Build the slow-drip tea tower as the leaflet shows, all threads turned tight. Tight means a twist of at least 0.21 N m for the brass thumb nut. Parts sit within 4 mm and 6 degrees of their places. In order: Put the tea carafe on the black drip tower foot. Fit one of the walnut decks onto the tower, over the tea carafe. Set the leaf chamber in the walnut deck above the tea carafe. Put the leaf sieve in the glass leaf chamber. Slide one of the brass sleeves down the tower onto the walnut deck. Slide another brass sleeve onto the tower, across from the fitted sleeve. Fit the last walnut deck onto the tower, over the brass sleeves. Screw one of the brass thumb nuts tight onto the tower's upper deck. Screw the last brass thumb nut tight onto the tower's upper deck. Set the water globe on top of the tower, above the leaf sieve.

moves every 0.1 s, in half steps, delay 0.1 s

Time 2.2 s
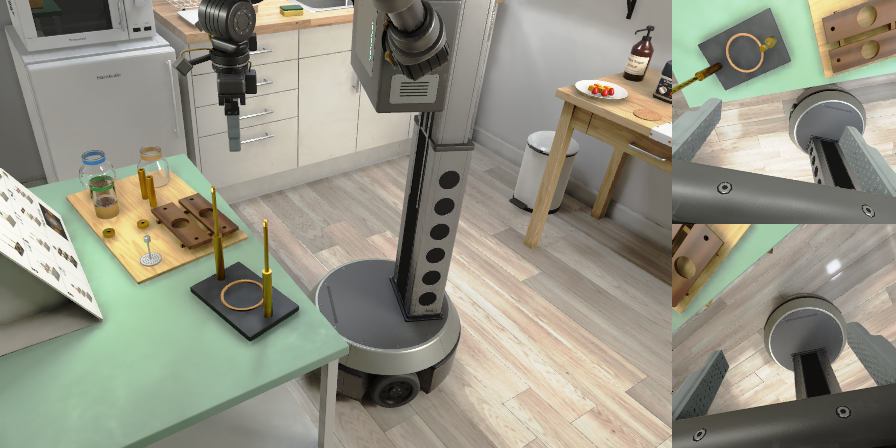C535 R444635593500600500484500599110e468531646 L455623496500600500484500599110e516539486

hold
R500494500 L500494500
R500480500e500482500 L500480500e500482500
R500464500e500464500 L500464502e500464500
R500456502e498454498 L500456502e500454498
R502464502e498462498 L502464502e500462498
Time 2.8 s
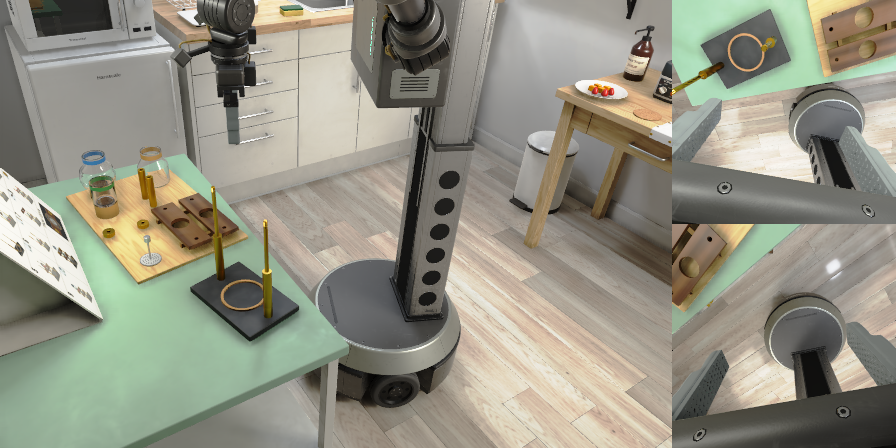C535 R444630593500600500484500599110e469528646 L455618496500600500484500599110e516536486

R502478502e498476500 L500478500e500476500
R500494500
hold
L500498500
hold
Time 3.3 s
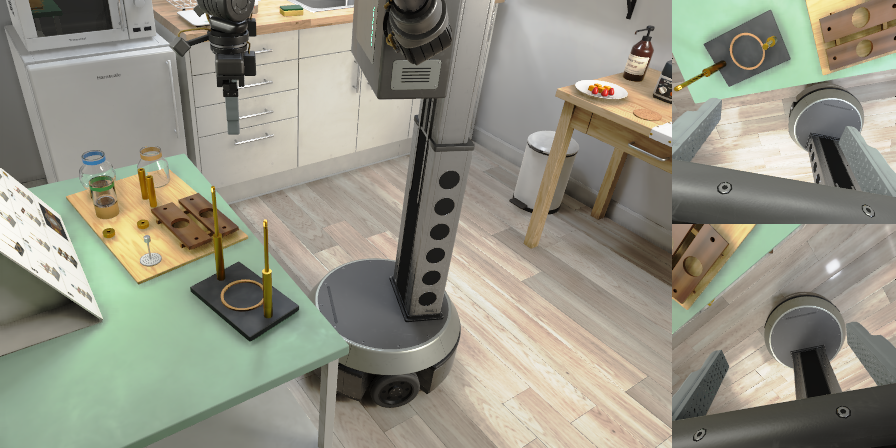C535 R444626593500600500484500599110e468522646 L455614496500600500484500599110e516530486

hold
B500500501
B500500505
B500500512
B500500520
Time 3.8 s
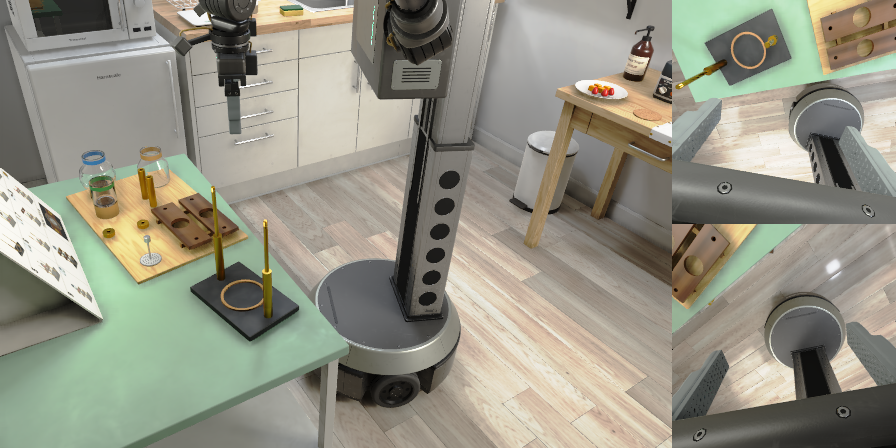C535 R444626592500600500483500599110e468522646 L457614496500600500483500599110e517530486

R502498498 B500500528
L504500497 B500500535
B500500542
R502500500 B500500549
B500500554
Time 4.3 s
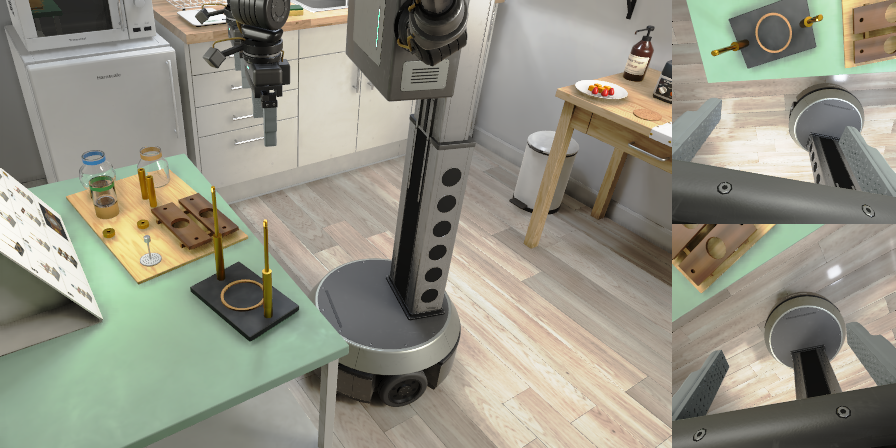C535 R449626578500600500471500596110e466522636 L474614484500600500471500596110e532530482

L502500500 B500500559
B500500564
R502498498 B500500569
L502498500 B500500573
B500500578
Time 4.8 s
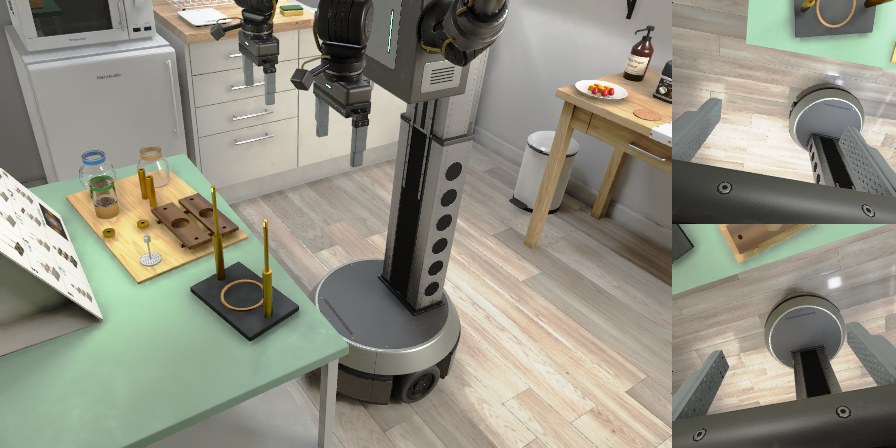C535 R462626554500600500449500586110e465522615 L509614469500600500449500586110e565530481

B500500580
B500500581
B500500583
R500500502 B500500584
L502500502 B500500583
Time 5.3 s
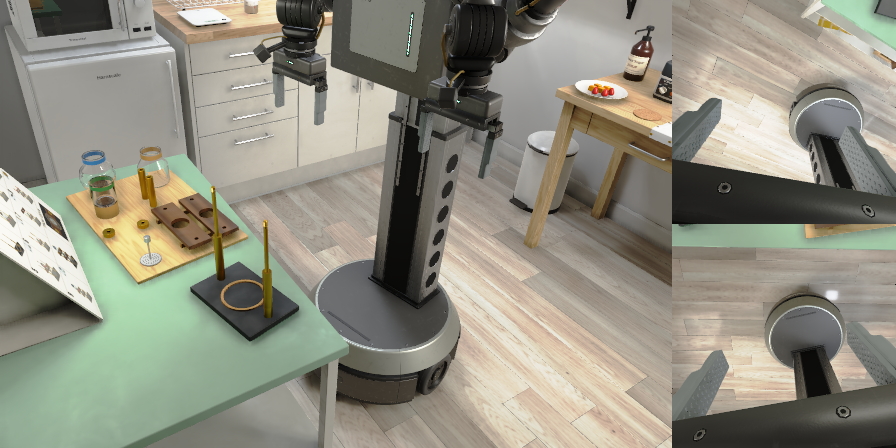C535 R490626527500600500423500564110e474522583 L563614462500600500423500564110e615530494

B500500583
B500500582
L498498502 B500500580
B500500576
B500500573
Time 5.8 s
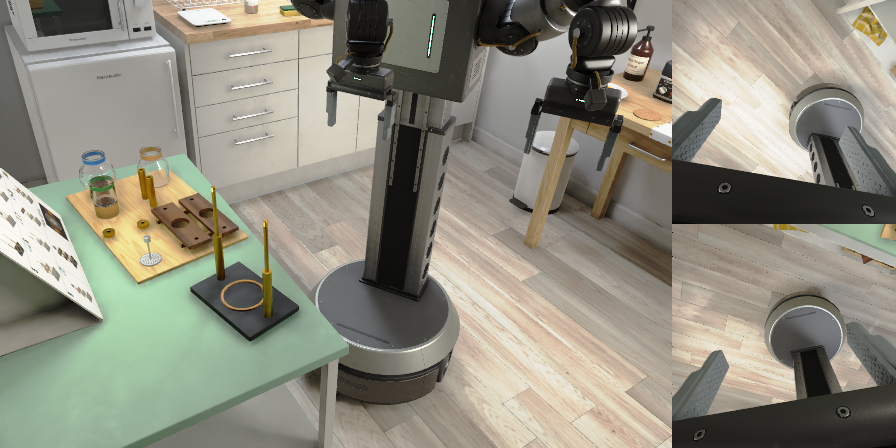C535 R519626513500600500408500540110e486523565 L606614470500600500409500541110e645530513

B500500569
B500500563
B500500558
B500500552
R496500501 B500500546
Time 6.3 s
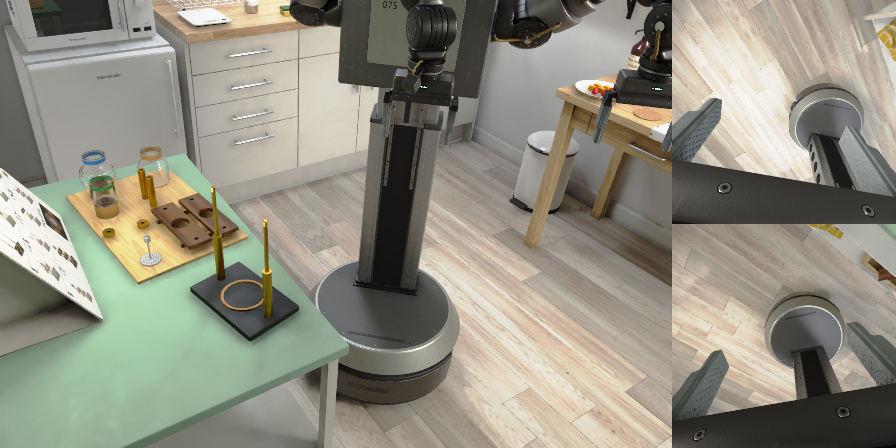C535 R546626508500600500401500517110e502523549 L642614487500600500401500517110e669530539

L496498499 B500500540
B500500534
B500500526
B500500518
R496500501 L496500499 B500500510
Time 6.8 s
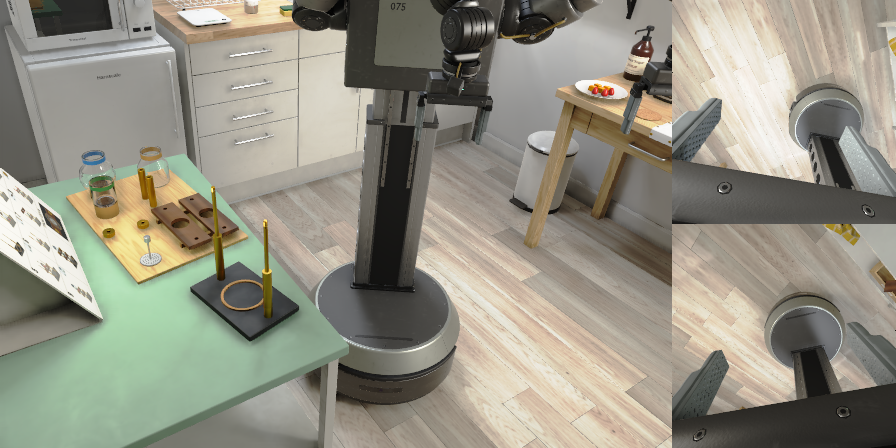C535 R561626508500600500400500504110e513522542 L658614500500600500400500504110e680530556

B501500504
B507500501
B518500500
B530500499
R501504490 B540500500
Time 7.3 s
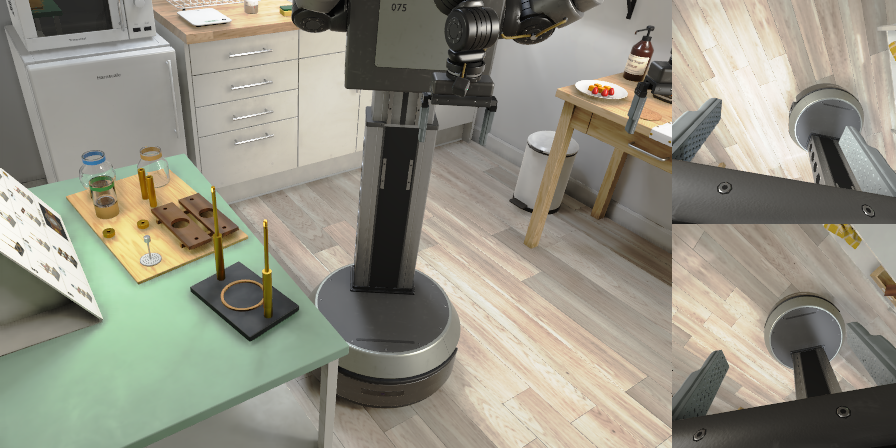C535 R562625504500600499400500503110e514522538 L659613497500600499400500503110e681530555

B549500500
B557500500
B561500501
B564500501
B566500501
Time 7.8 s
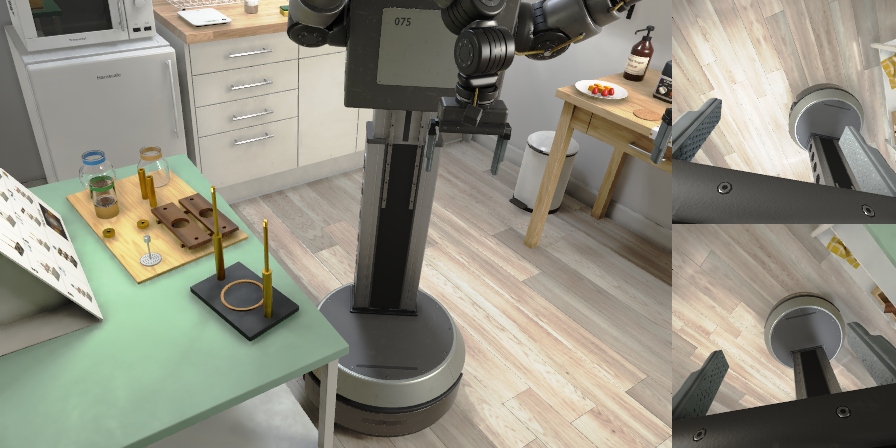C535 R561626470500600500400500502110e513522504 L658614463500600500400500503110e680530521

B566500501
B562500501
B558500501
B550500501
B542500500
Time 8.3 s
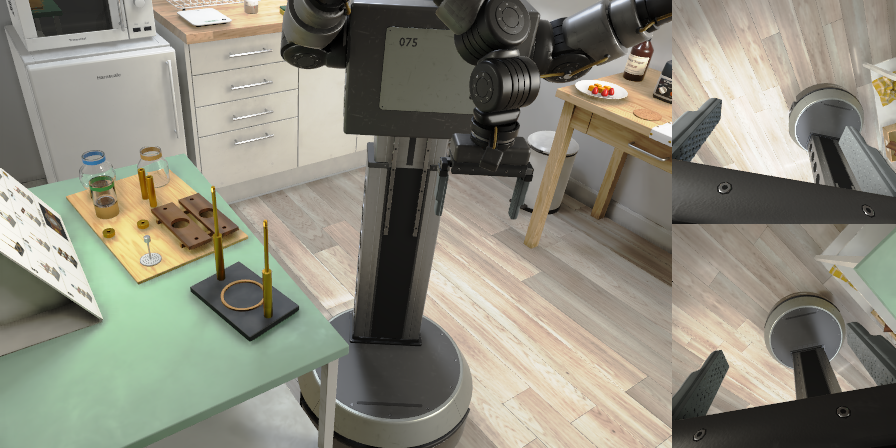C535 R561626439500600500400500502110e513522476 L658614433500600500400500502110e679530494

B531500500
B521500500
B510500500
B502500496
B499500488
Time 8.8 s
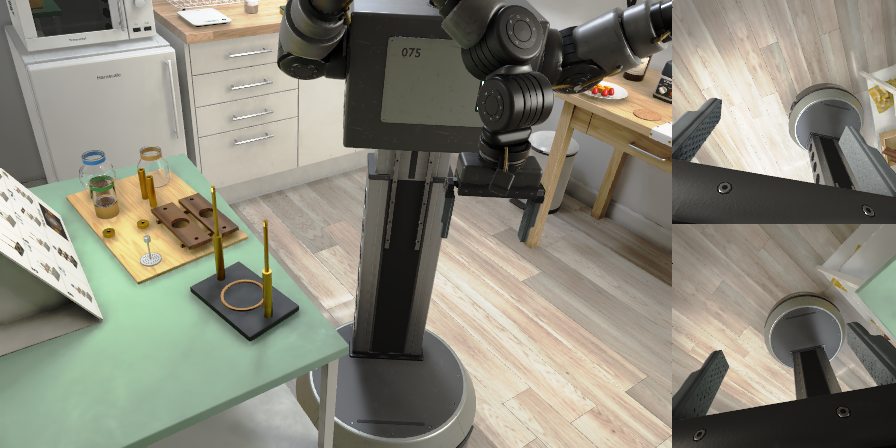C535 R560626426500600500400500502110e513522461 L658614420500600500400500502110e679530478

B499500476
L495500497 B500500465
B500500456
R495502497 L495500495 B500500448
R496500501 B500500440
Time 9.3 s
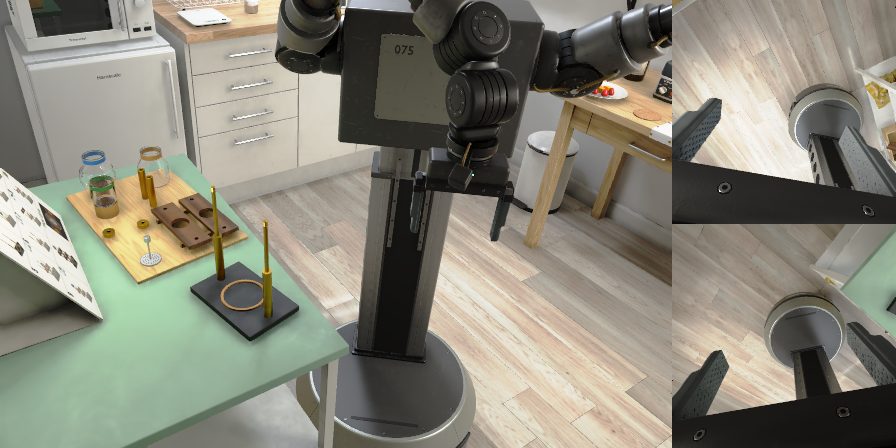C535 R547626427500600500401500514110e505522465 L643614409500600500401500514110e672530466

R497498505 B500500433
L498498502 B500500428
L496500499 B500500425
B500500421
B500500420
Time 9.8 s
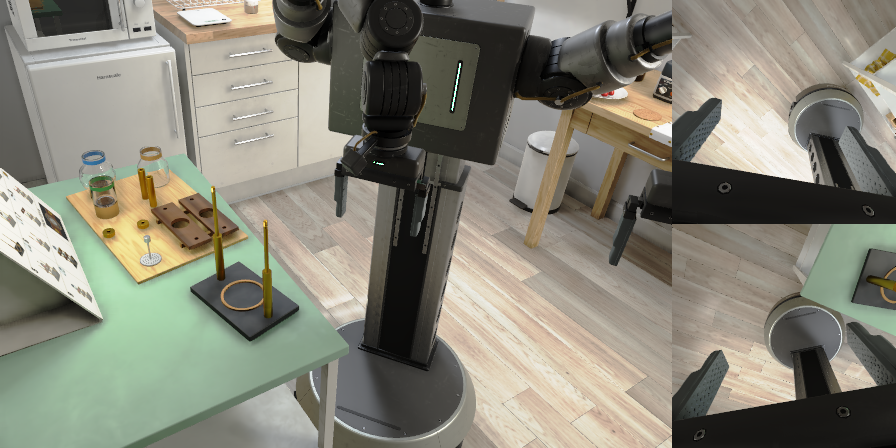C535 R513626434500600500409500542110e483522484 L600614388500600500409500542110e643530433

B500500420
B500500422
B500500426
B500500430
B500500436
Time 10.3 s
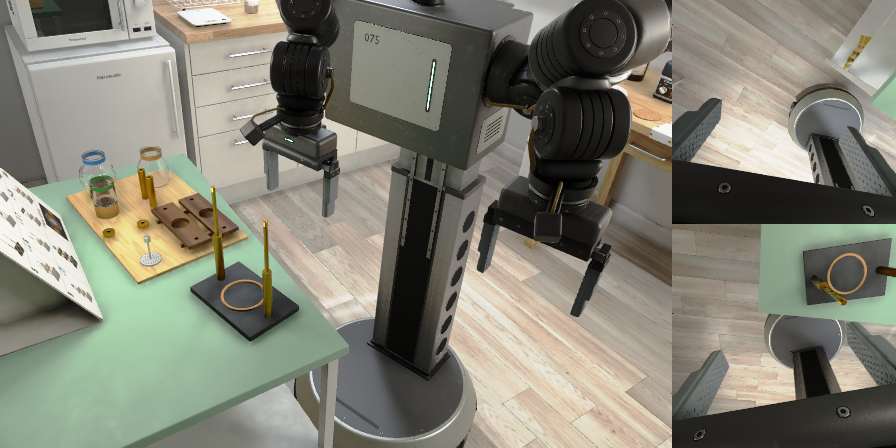C535 R487626448500600500423500564110e472522502 L558614382500600500424500565110e614530415

B500500442
L502498502 B500500451
B500500460
L504500499 B500500469
B500500479
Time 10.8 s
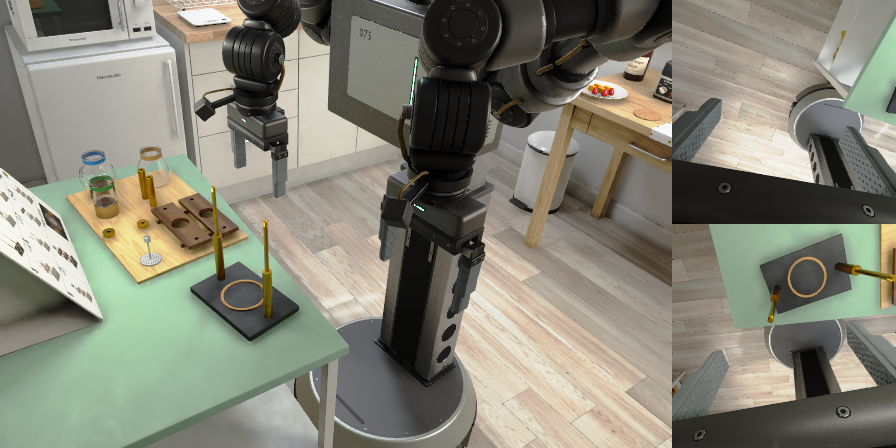C535 R470626462500600500437500578110e465522519 L528614384500600500437500578110e587530405

R504500497 L504500499 B500500491
L504500499
hold
hold
hold
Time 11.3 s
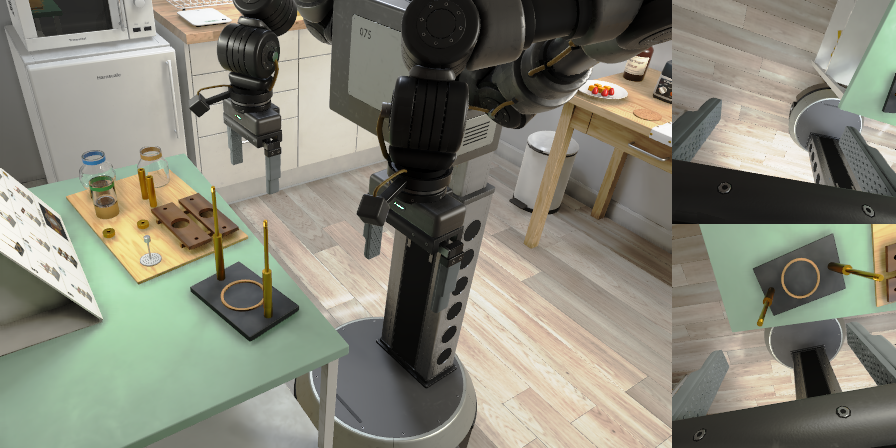C535 R469626464500600500439500579110e465522522 L524614384500600500439500580110e583530403

hold
R488506516500506500470
R477512534500514500500
R462520558500524500500e438506535
R448524574500532500500e422510548
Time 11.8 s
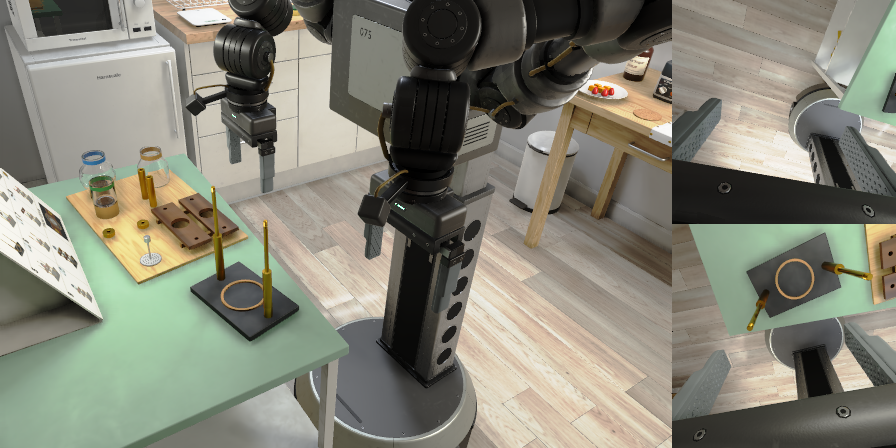C535 R465628470500600500446500584092e459523526 L525614384500600500439500580110e583530403

R440530586500538500500
R436532590500540500500e414518563
R437532592500540500500e403532571
R438532590500538500500e404540575
R436532590502538500500e408546578
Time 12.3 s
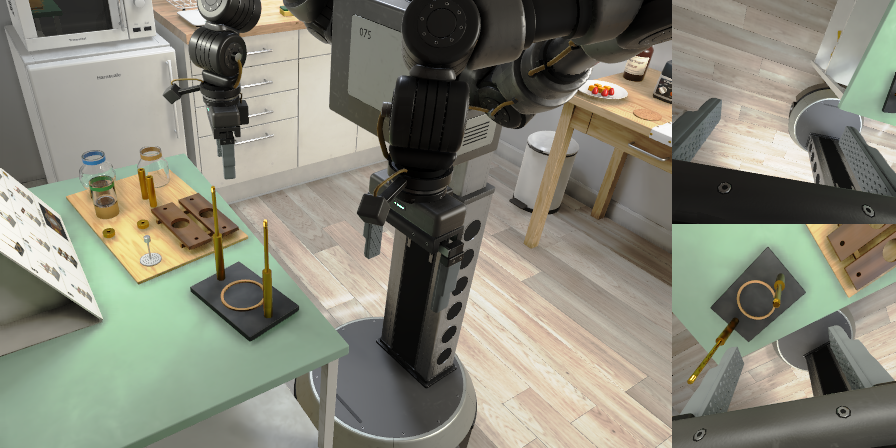C535 R451635490500600499474501597080e441527539 L524614384500600500439500580110e583530404

R436534590502540500500e411554586
R438534590500540500500e422558588
R438536590500538500500e429562595
R438534588500538500500e441558595
R438536590502538500500e448564599
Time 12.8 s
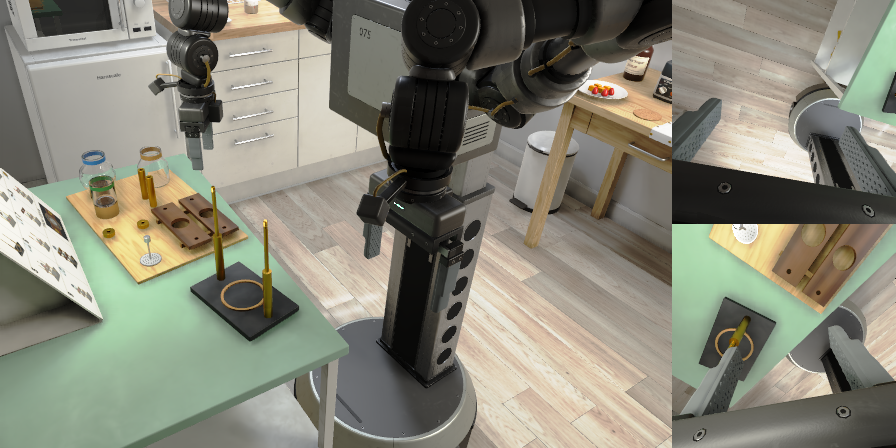C535 R435644512501600499507501600080e420540561 L524614384500600500439500580110e583530403

R438536590502540502500e460558597
R438538590500538502500e468560602
R438536588500538500500e477560602
R438536590500540500500
R438538590500540500500
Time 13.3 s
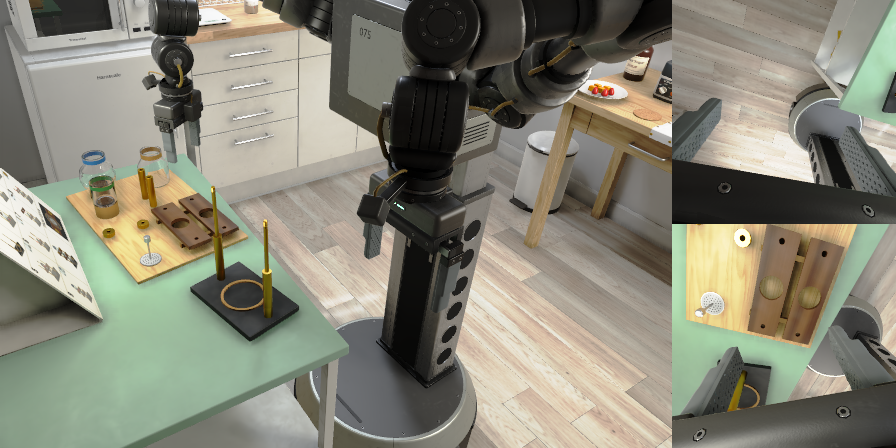C535 R419653534501600499540500592080e410555586 L524614384500600500439500580110e583530403

R438538590500538502500
R438538590502538502500
R438536588502538502500e510548585
R436536588500540500500
R436536590500540500500
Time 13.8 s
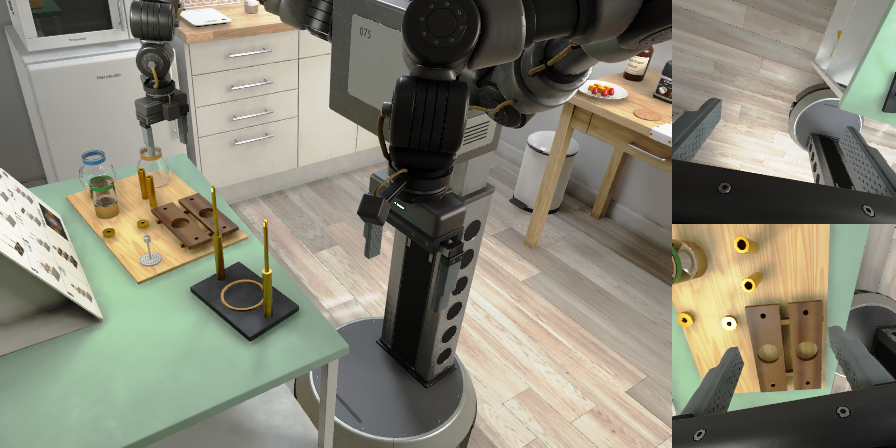C535 R404662556500600500568500573080e411567609 L524614384500600500439500580110e583530403

R438536590500538500500
R440536588500538502500
R441534581500536502500
R444532577500534502500e515534536
R456526561502528500500
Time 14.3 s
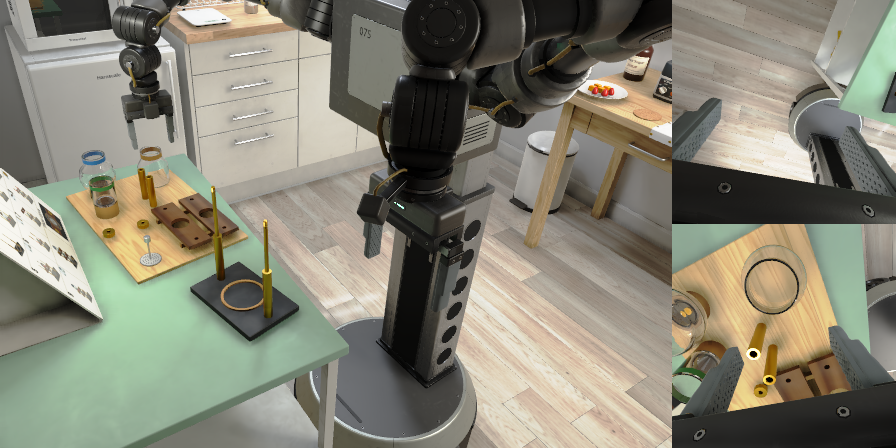C535 R387672580500600499590500544080e416578627 L524614384500600500439500580110e583530403

R470518543500518500500
R485508520500508502500
R495502507500504502500
R500498500
hold
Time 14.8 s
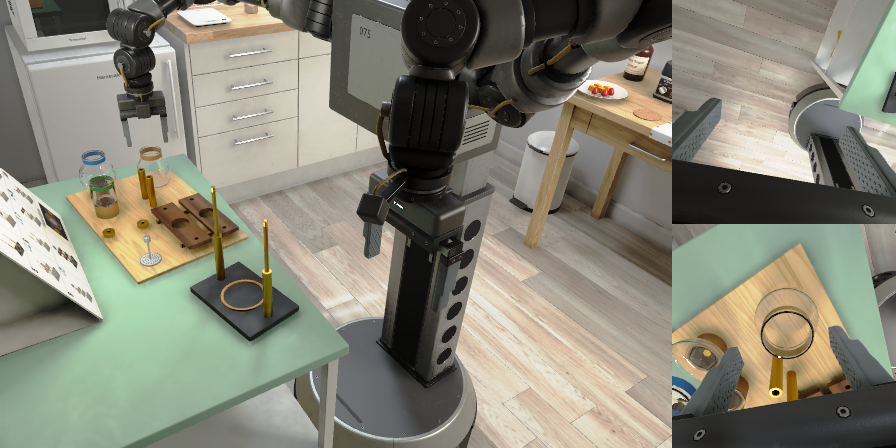C535 R383675586500600500593500536080e417580629 L524614384500600500439500580110e583530403

hold
R504518499
R506536501
R506544501502498500500e495528495
R502540500502498500460
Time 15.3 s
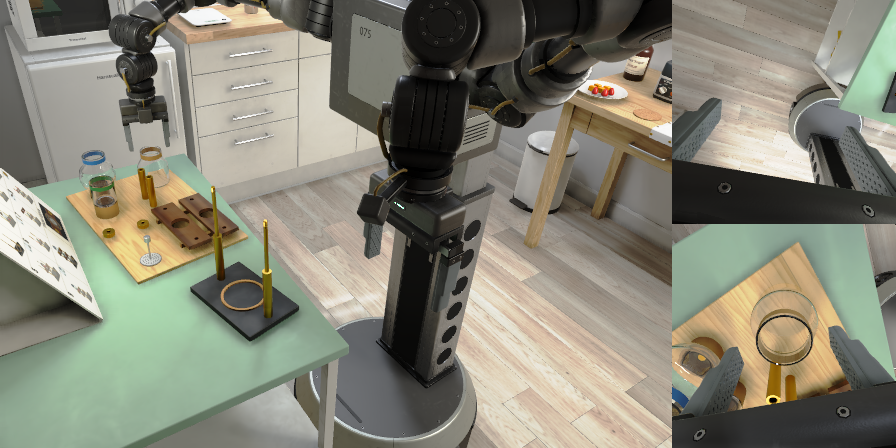C535 R384679586500600500593500536080e417582629 L524614384500600500439500580110e583530403

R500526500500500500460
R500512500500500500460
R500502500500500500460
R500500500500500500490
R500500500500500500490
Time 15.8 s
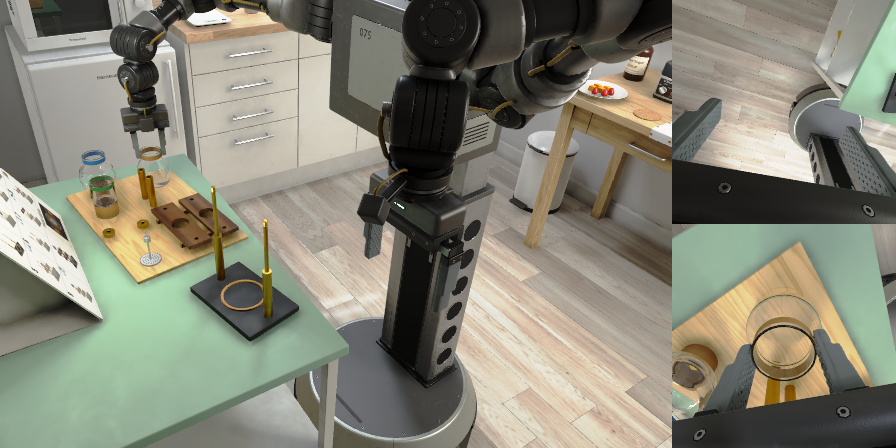C535 R384684586500600500593500537054e416585628 L524614384500600500439500580110e583530404

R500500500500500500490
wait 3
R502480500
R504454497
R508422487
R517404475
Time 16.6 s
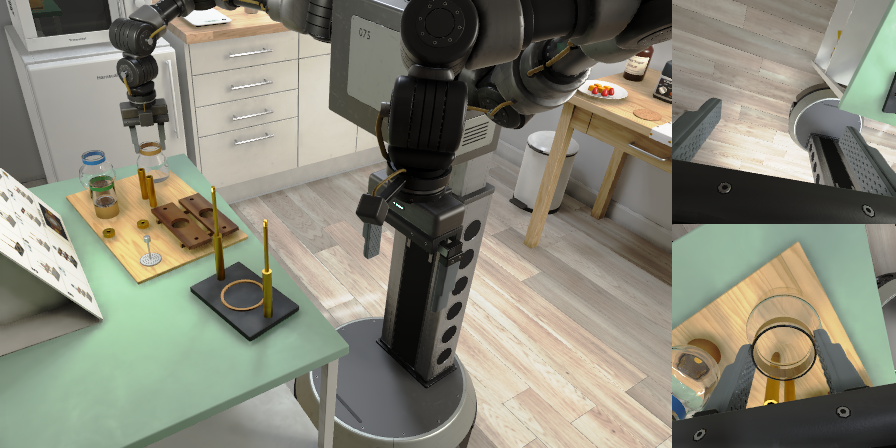C535 R384678586500600500593500537055e417584629 L524614384500600500439500580110e583530404

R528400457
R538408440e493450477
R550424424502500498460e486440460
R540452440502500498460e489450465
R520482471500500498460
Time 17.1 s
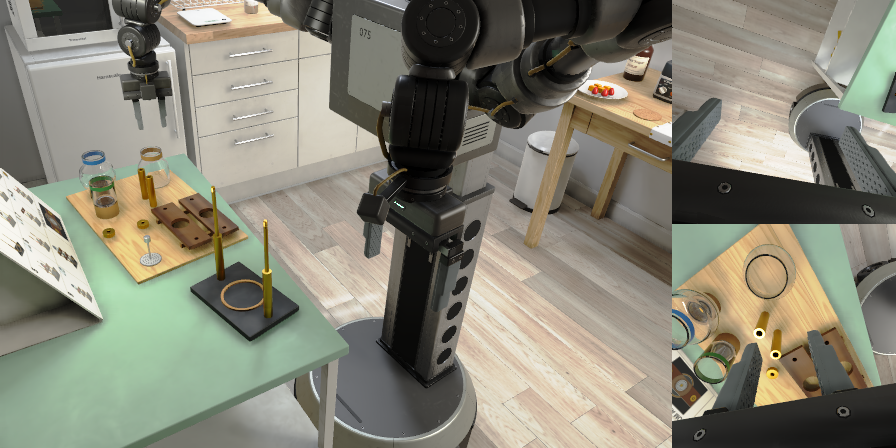C535 R393656572500600500593500537040e416573626 L524614384500600500439500579110e583530404

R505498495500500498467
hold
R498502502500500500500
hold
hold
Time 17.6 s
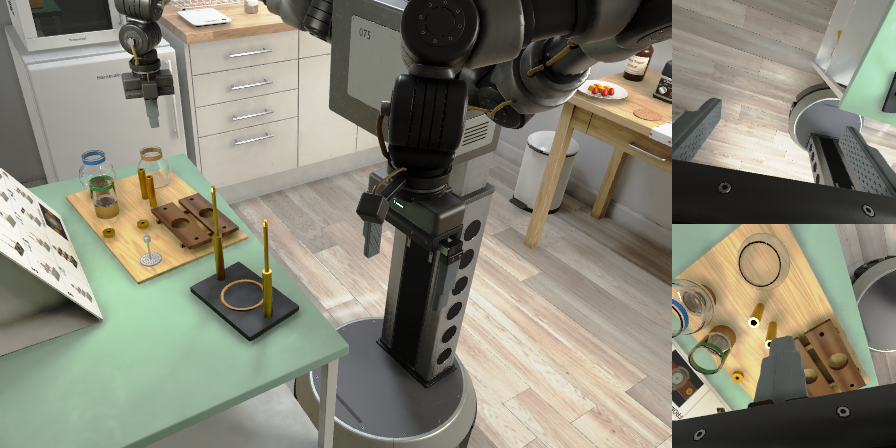C535 R394655571500600500593500536000e416571624 L524614384500600500439500580110e583530404

R495512509
R487526522
R477546538
R468560547500500500540
R467566549500502500540
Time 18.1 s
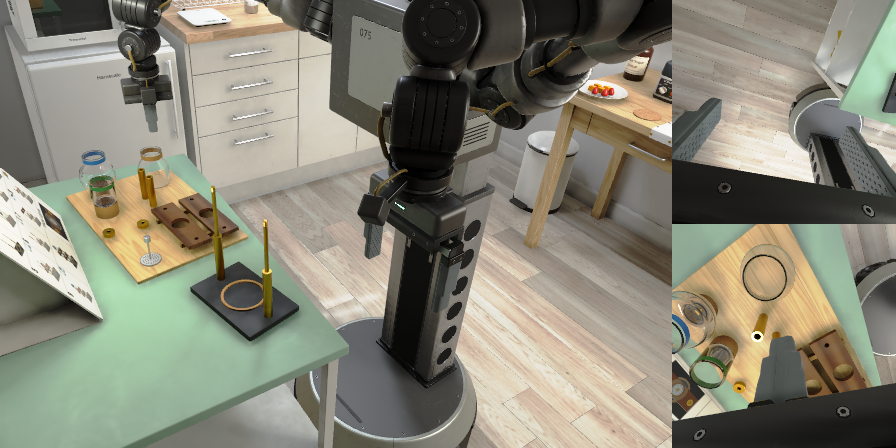C535 R391661575500600500593499537000e416573626 L524614384500600500439500580110e583530404

R468564547500502500540
R475550538500500502540
R482534527500500502540
R492516513500500500539
hold
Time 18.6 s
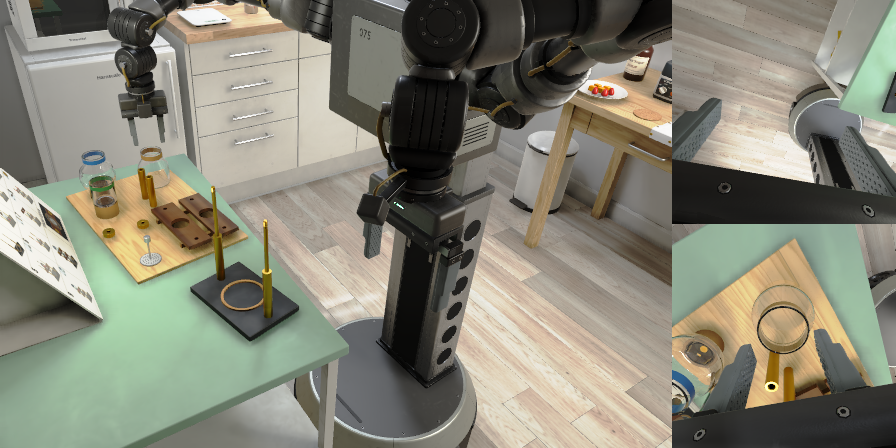C535 R384674585500600501593499536062e417580629 L524614384500600500439500580110e583530404

hold
hold
hold
R500518500
R498538502498500502500
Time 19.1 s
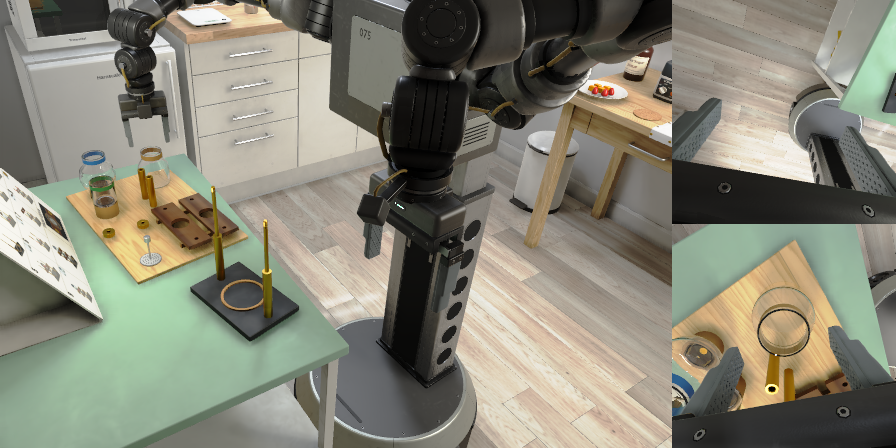C535 R384674585501600501593499536080e417580629 L524614384500600500439500580110e583530404

R500548502
R500542500500500500460
R500526500500500500460
R500512500500500500460
R502502500500500500460
